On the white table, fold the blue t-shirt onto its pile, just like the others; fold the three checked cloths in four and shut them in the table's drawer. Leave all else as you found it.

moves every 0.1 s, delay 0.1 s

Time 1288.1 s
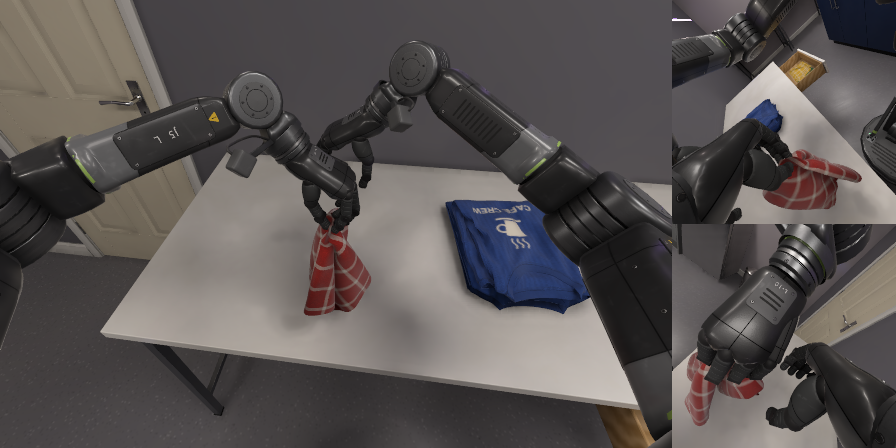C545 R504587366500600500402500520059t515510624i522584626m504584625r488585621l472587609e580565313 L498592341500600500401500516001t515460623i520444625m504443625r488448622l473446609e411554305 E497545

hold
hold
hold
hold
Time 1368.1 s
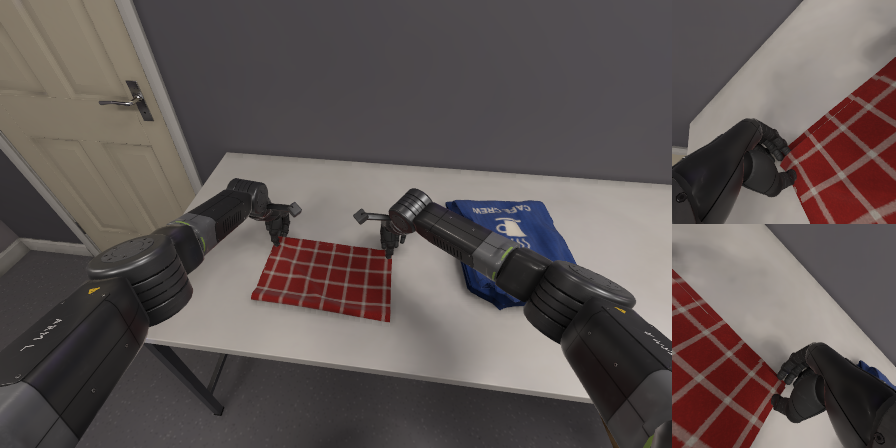C545 R535659383500599485499515599023t515528624i521566625m504566625r488566621l472568609e581593303 L461659394496599486474485405021t515471625i521435625m504435625r488435622l472433610e438583306 E497545

R501498499t500495500i500505500m500505500r500505500l500505500 L499497498501500500500t500506500i500494500m500494500r500494500l500494500
R501498499501500500500t500497500i500503500m500502500r500503500l500503500e502497501 L498497499t500502500i500498500m500498500r500498500l500498500
R504497499502500500500t500496500i500504500m500504500r500504500l500504500 L495497499502500499500t500505500i500495500m500495500r500495500l500495500
R507496499502500500500t500497500 L494496499502500499500t500502500i500499500m500498500r500498500l500498500
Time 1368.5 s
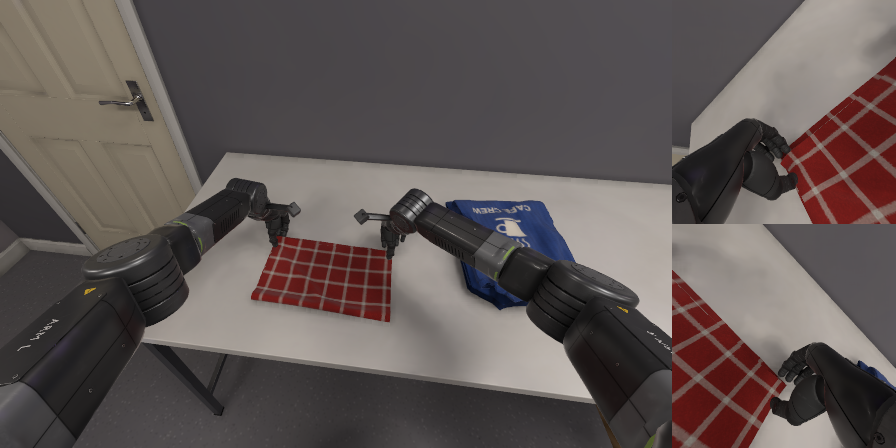C545 R535658383500599486499514599032t515523624i521570625m504570625r488571622l472573609e582593303 L461659395496599486474486405030t515476625i521430625m504430625r488430622l472428610e437583306 E497545

R510496498503500500500t500497500i500502500m500503500r500502500l500503500 L489496500503500499500t500504500i500497500m500497500r500497500l500497500
R511496498503500500500i500502500m500502500r500502500 L488495500503500499500t500502500
R514495498503500500500 L486494501503500499500t500503500i500497500m500498500r500498500l500498500
R513493498503500500500t500499500i500502500m500501500l500501500 L487492500503500499500m500498500r500498500
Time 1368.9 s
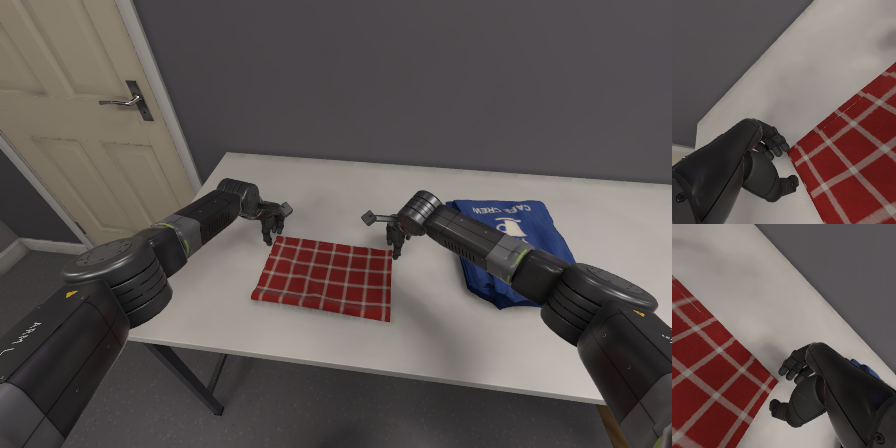C545 R540657383500599490499510599038t515520624i521573625m504574625r488574622l472576609e586592301 L456657396497599490473490404037t514479625i521427625m504427625r488427622l472424610e431583305 E497545

R511489496504498500500r500501500 L487488498504498499500e476494497
R508483494504496500500t500498500m500501500r500501500l500501500 L488482495504496499500i500499500l500499500
R506476492504494500500 L490476493504494499500
R504473491503494500500m500501500r500501500l500501500 L491473490503493499500t501501500m500499500r500499500l500499500
